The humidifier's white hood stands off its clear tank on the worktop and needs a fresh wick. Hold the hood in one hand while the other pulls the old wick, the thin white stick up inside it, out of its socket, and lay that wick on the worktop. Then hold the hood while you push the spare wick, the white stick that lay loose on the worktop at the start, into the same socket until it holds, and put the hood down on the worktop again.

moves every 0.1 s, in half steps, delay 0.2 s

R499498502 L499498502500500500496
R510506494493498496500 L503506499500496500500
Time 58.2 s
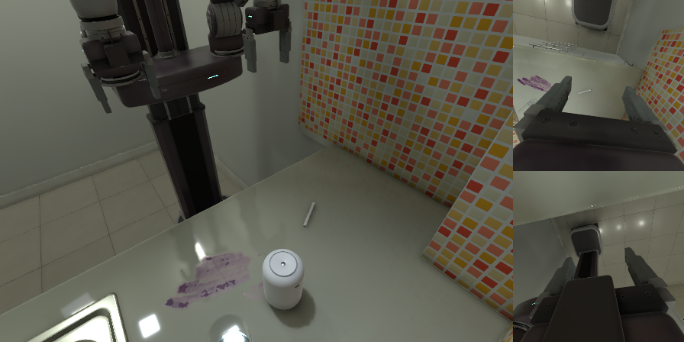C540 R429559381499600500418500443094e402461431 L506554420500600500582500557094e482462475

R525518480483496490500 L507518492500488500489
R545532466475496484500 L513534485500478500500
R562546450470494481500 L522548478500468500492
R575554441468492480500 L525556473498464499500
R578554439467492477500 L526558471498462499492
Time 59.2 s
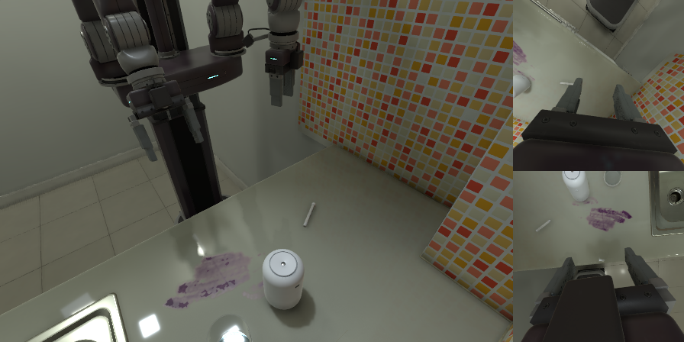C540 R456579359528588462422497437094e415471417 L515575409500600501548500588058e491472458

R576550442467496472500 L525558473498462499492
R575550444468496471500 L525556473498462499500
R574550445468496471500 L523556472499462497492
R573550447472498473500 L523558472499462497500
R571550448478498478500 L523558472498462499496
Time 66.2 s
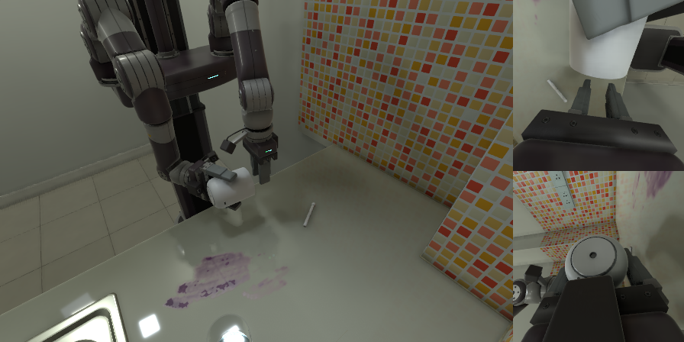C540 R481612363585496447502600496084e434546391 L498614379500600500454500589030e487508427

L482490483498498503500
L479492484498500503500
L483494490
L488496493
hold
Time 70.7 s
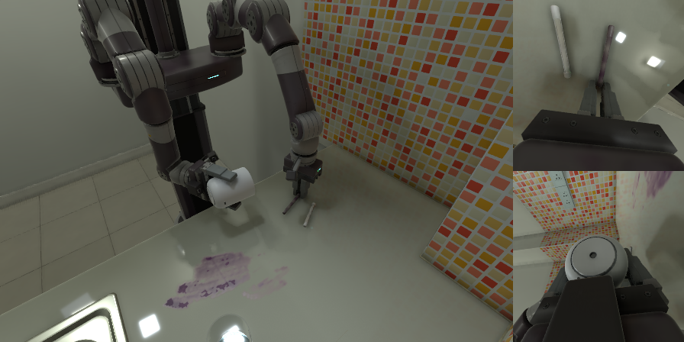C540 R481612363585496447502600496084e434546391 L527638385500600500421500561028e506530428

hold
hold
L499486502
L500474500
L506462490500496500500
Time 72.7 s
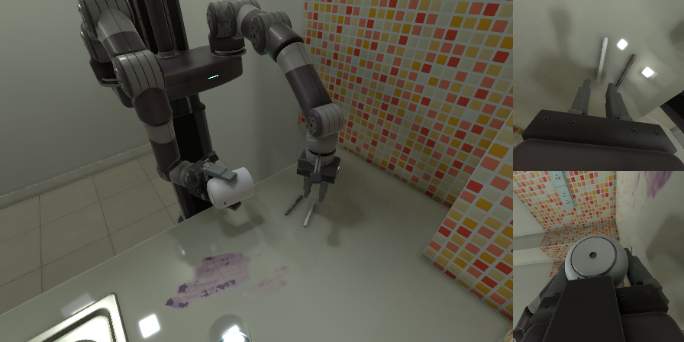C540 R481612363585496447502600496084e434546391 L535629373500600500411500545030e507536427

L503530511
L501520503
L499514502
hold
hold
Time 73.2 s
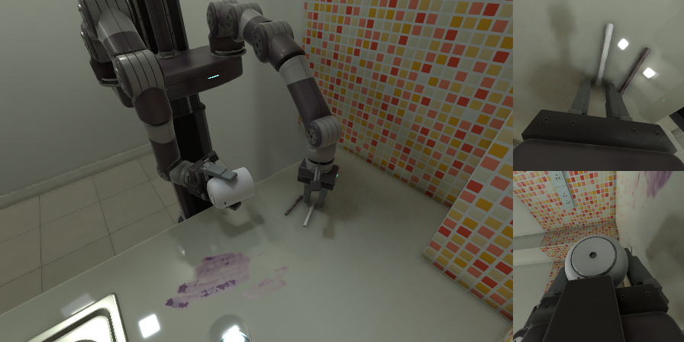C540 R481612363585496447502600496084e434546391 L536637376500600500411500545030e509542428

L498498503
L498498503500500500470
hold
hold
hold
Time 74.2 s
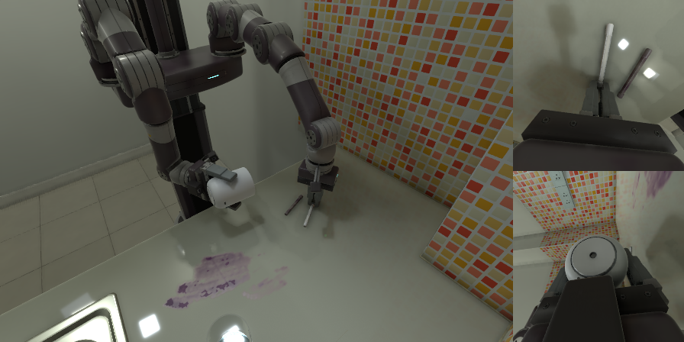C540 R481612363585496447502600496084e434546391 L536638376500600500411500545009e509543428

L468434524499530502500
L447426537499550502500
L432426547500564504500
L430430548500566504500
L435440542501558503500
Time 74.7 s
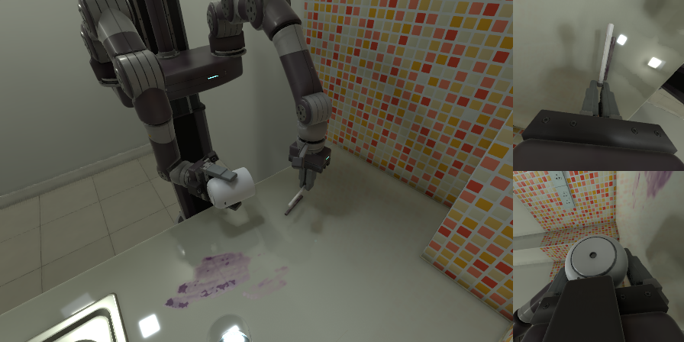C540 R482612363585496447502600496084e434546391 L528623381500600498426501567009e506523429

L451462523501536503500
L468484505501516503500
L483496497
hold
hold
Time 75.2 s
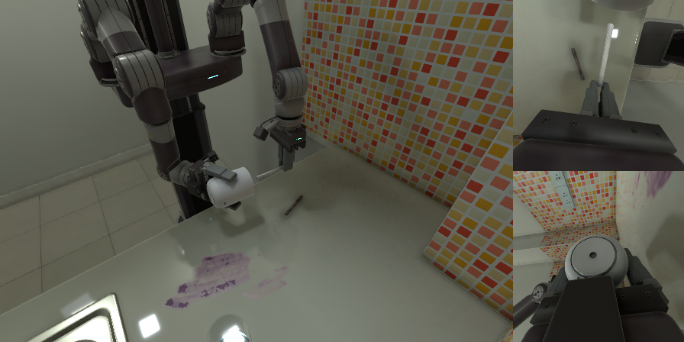C540 R481612363585496447502600496084e434546391 L515613387497600498453501588009e499505432

hold
hold
hold
hold
L485498494
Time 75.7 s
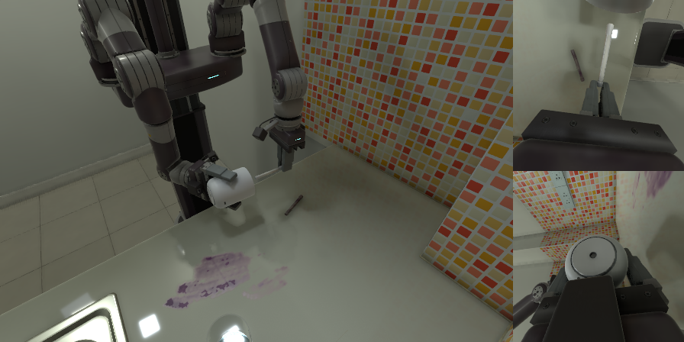C540 R481612363585496447502600496084e434546391 L515613387497600498453500588009e498505432

L469498485
L448496473
L435496465500500500500
L435496465
L447496472
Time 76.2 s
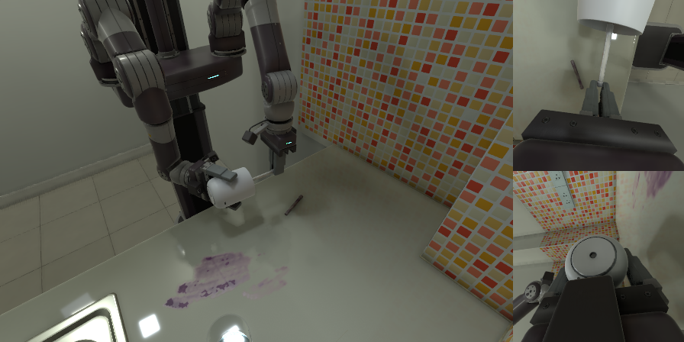C540 R481612363585496447502600496084e434546391 L507613383497600498453500588009e495506430

L463498484
L480498491
L490498497
hold
hold
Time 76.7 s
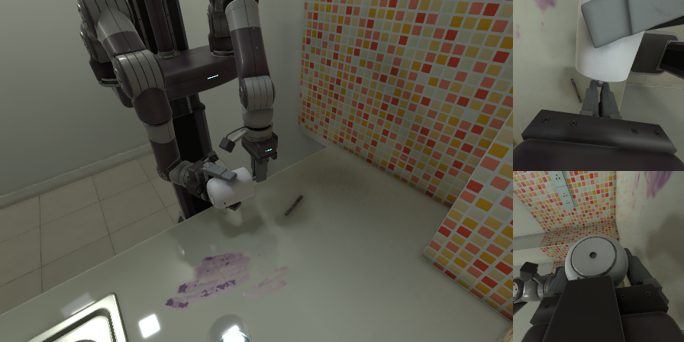C540 R481612363585496447502600496084e434546391 L497612377497600498453500588009e487508427

hold
hold
hold
hold
L501498503
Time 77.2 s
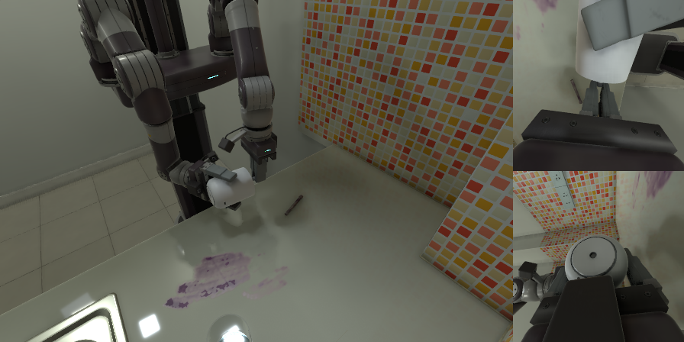C540 R481612363585496447502600496084e434546391 L496612377497600498453500588009e487508427

hold
hold
hold
L498498503
L496498503
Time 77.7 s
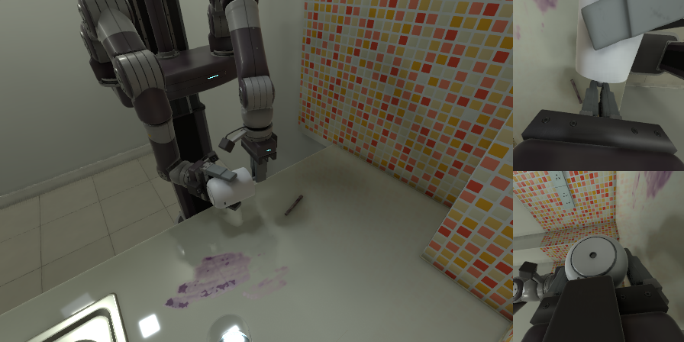C540 R481612363585496447502600496084e434546391 L497612377497600498453500588009e487508427

L495498502
L493498501
L492498498
L492498498
hold
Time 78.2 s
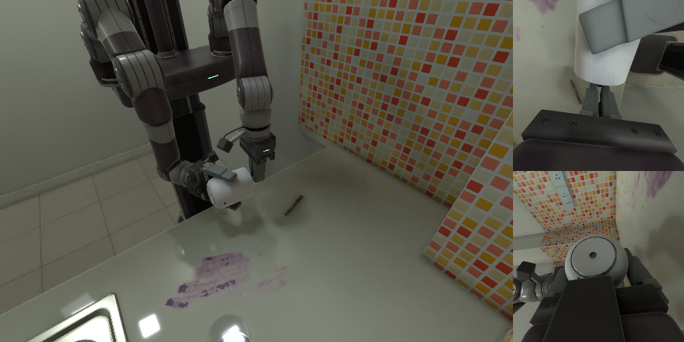C540 R481612363585496447502600496084e434546391 L495612376497600498453500588009e487508427

hold
hold
hold
hold
L499498502
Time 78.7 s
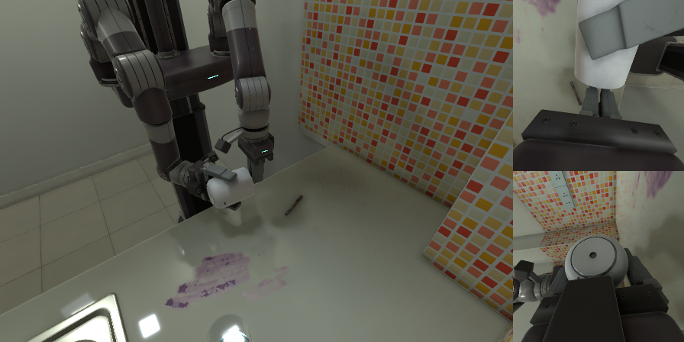C540 R481612363585496447502600496084e434546391 L495612376497600498453500588009e486508427

L497498501
L494498499
L492498498
L492498498
L492498498
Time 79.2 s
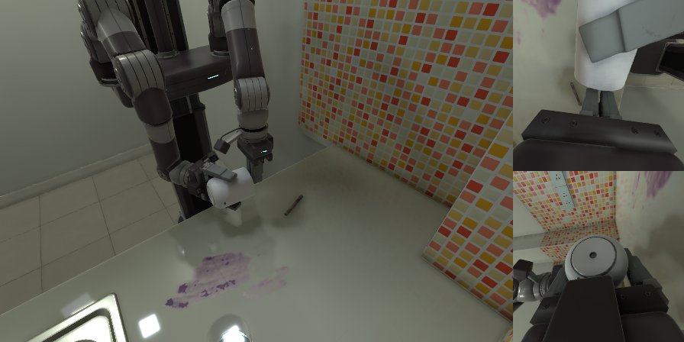C540 R481612363585496447502600496084e434546391 L494612376497600498453500588009e486508427

hold
L495498502
hold
hold
hold
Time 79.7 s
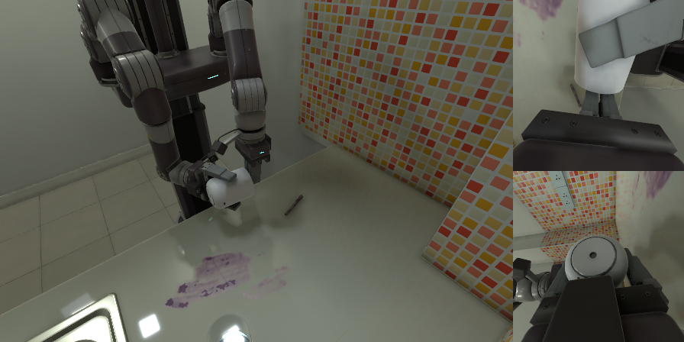C540 R481612363585496447502600496084e434546391 L493612375498600498453500588009e485509426

hold
hold
L501498503
L504498505
hold
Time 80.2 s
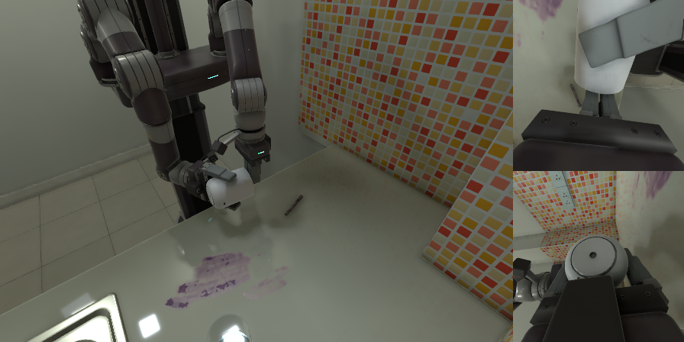C540 R481612363585496447502600496084e434546391 L493612375498600498453500588009e485509426

hold
hold
hold
hold
L503498504
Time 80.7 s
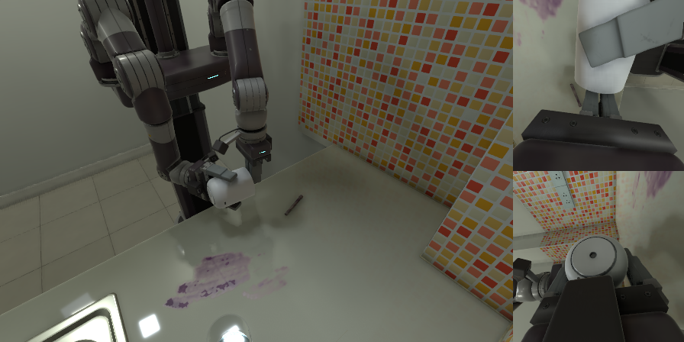C540 R481612363585496447502600496084e434546391 L493612375497600498453500588009e485509427

hold
hold
hold
hold
hold
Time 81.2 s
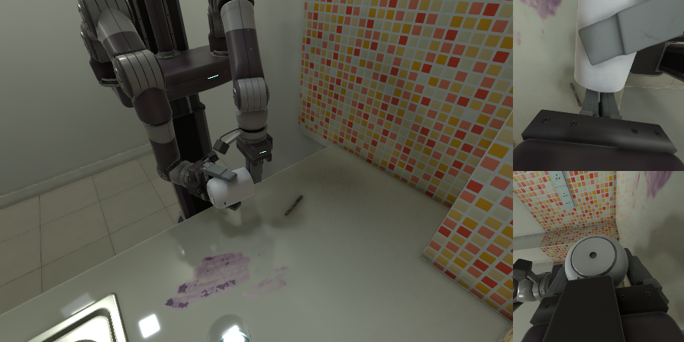C540 R481612363585496447502600496084e434546391 L494612375497600498453500588009e485509427

hold
L503498504
L506498506
L511498509
L515498511
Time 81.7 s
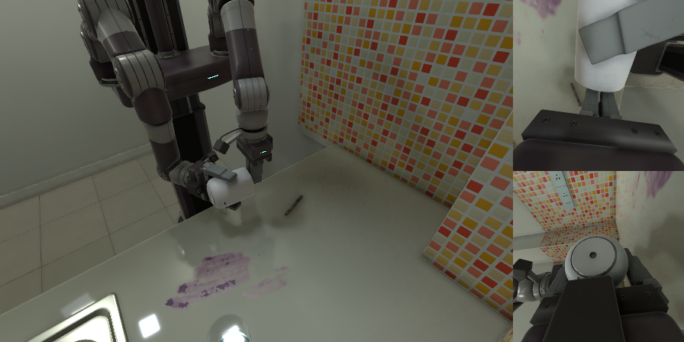C540 R481612363585496447502600496084e434546391 L494612375497600498453500588009e485508427

L512498511
L507498508
hold
L501498503
hold
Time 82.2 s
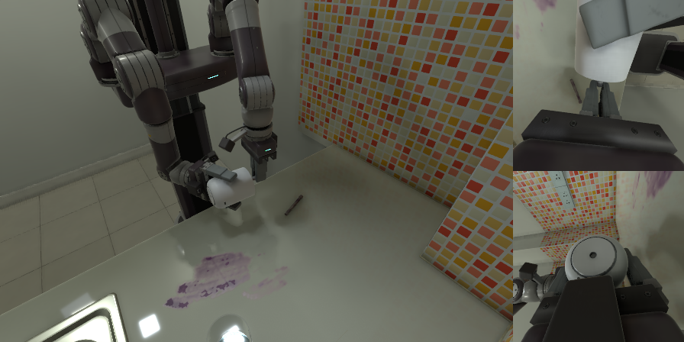C540 R481612363585496447502600496084e434546391 L497612377497600498453500588009e487508427

hold
L497498501
L496498500
L494498499
L492498498
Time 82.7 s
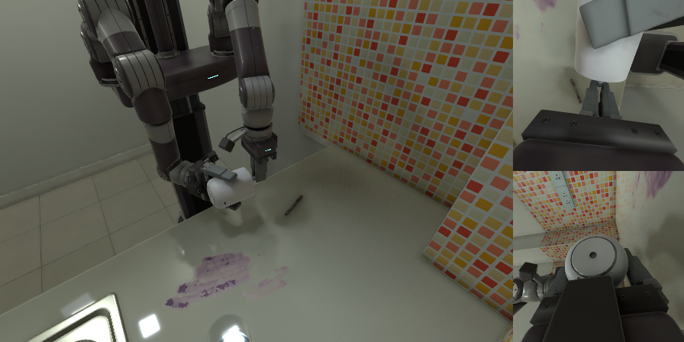C540 R481612363585496447502600496084e434546391 L497612377497600498453500588009e487508427

L492498498
L491498500
hold
hold
hold
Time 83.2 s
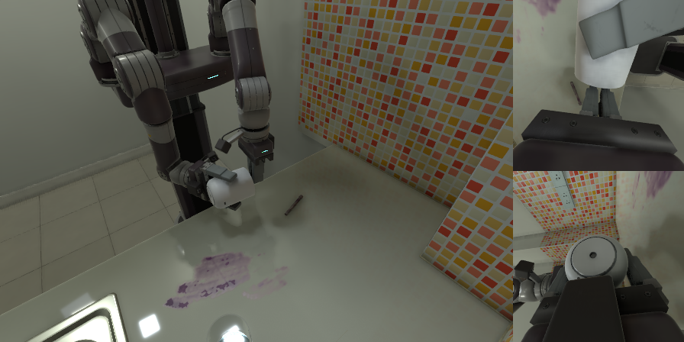C540 R481612363585496447502600496084e434546391 L495612376497600498453500588009e486508427

hold
hold
L499498502
L497498501
L496498500
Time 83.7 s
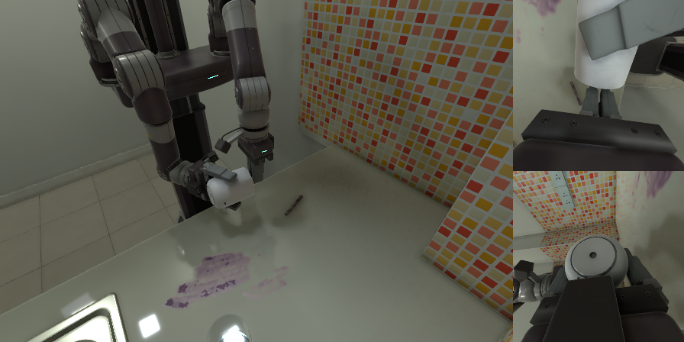C540 R481612363585496447502600496084e434546391 L495612376497600498453500588009e486508427

L494498499
L492498498
L492498498
L494498499
hold
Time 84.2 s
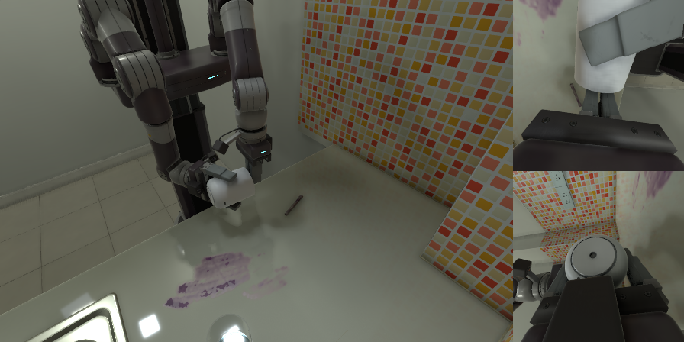C540 R481612363585496447502600496084e434546391 L493612375497600498453500588009e485509427

L495498502
hold
hold
L497498501
hold
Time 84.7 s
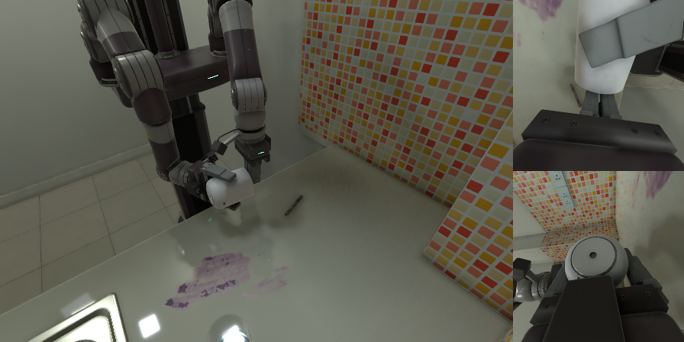C540 R481612363585496447502600496084e434546391 L493612375498600498453500588009e485509426

hold
L501498503
L504498505
hold
hold
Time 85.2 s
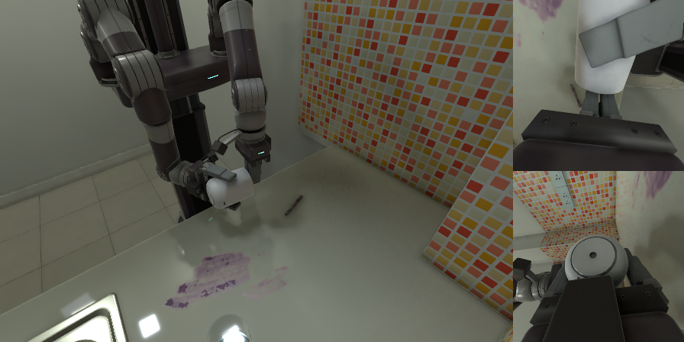C540 R481612363585496447502600496084e434546391 L493612375497600498453500588009e485509426

hold
hold
hold
L498498503
L498498503500500500521
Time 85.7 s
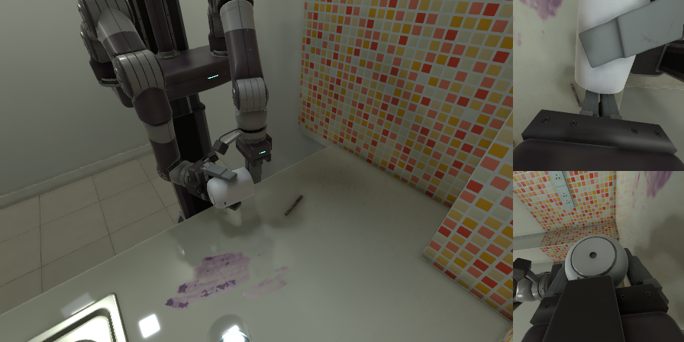C540 R481612363585496447502600496084e434546391 L493612375497600498453500588009e485509427

hold
L499498502
hold
hold
hold
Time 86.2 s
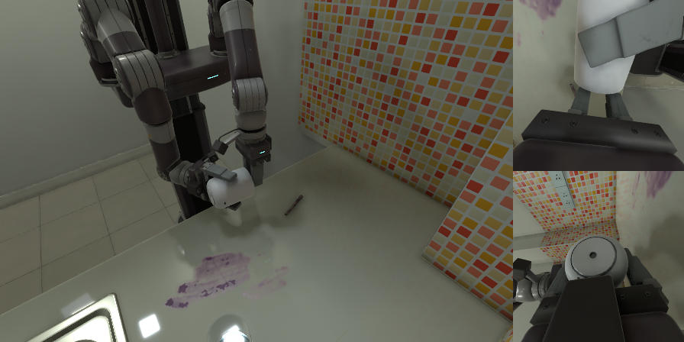C540 R481612363585496447502600496084e434546391 L493612375497600498453500588030e485509427

L506498506
L516498512
L530496519
R502498501 L543496526
R506498494493500508500 L557492534
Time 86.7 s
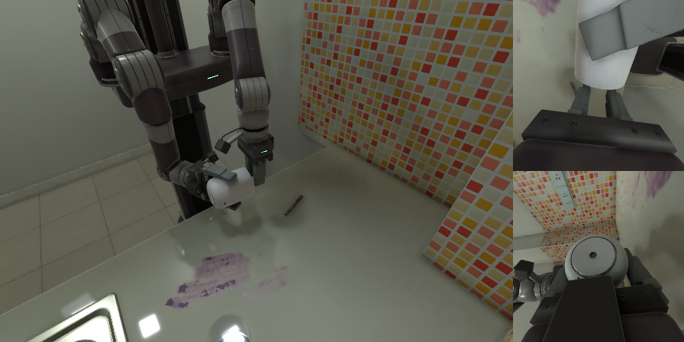C540 R481612363585496447502600496084e434546391 L495612376497600498453500588030e486508427

R509500484486500520500 L568488538
R514502471478498536500 L575484542
R518504460472496546500 L578482544
R519504453470494550500 L580482545
R519502453469496551500 L577484543
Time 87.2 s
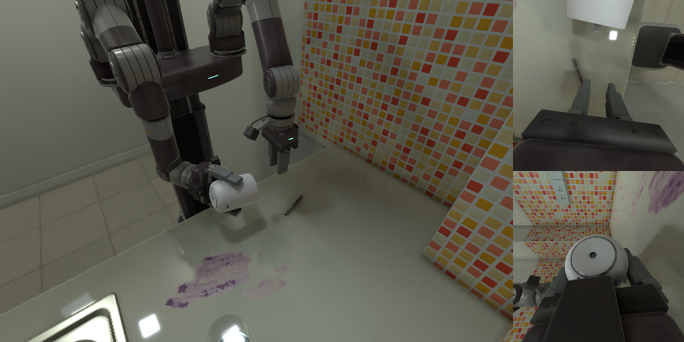C540 R484613358585505448484597483084e434542390 L512610385497600498453500588030e495504432

R519502453469496551500 L559486533
R518502455468496553500 L541488525
R518502453469496551500 L520494514
R516502452469496551500
R514502451469496551500 L499498502
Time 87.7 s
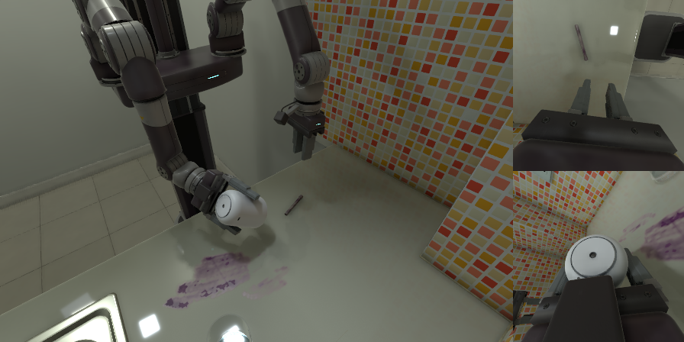C540 R489615346580528447445571456084e434532388 L528607394497600498453500588030e505501438

R515500453469496551500
R517498454469496551500
R516500452470498550500
R523502447473498540500
R532506443480498532500
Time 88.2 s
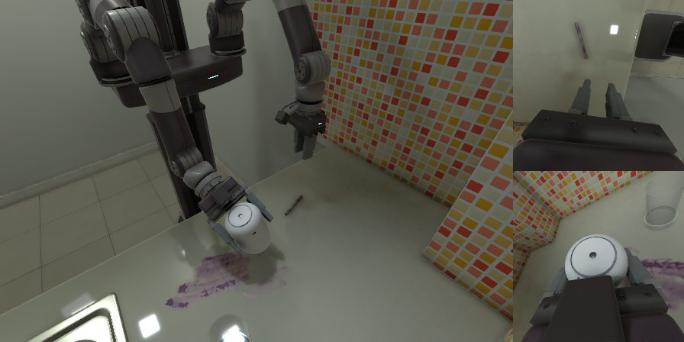C540 R494616332565546440425524438084e438526389 L528607394497600498453500588030e506501438

R545510436486500520500
R553516434495500509500
R554522436
R547522446 L499498502
R526524471
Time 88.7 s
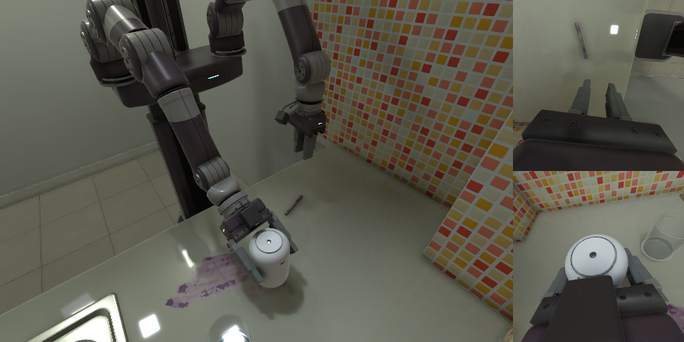C540 R505620315556551435424500435084e443535388 L528607394497600498453500588030e505501438

R507522492
R496516503
R496508503
hold
hold
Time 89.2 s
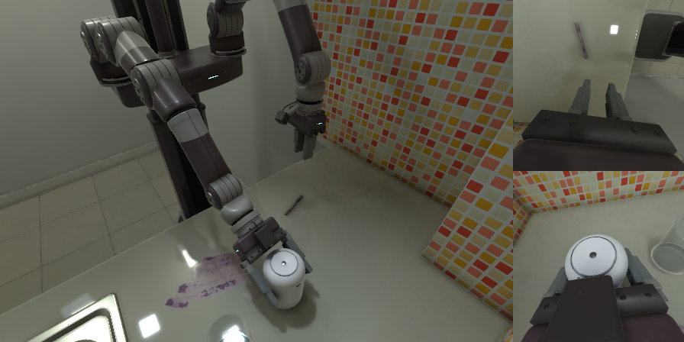C540 R510626309556550434424500435084e444550387 L528607394497600498453500588030e505501438

hold
R499498502498500499510
hold
hold
R498498503
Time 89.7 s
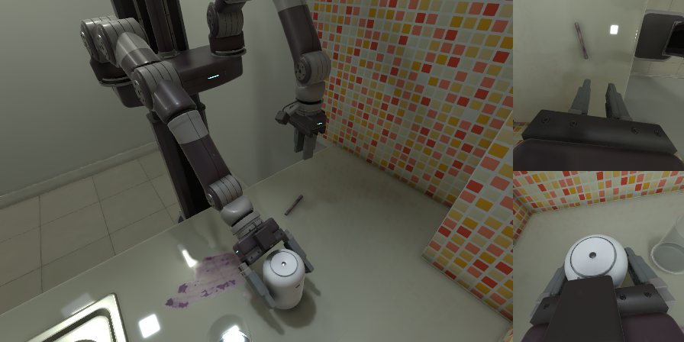C540 R510626309556550434424500435094e444551387 L528607394497600498453500588030e505501438

R496496507
R491492511
R482484520
R473476531
R465466542
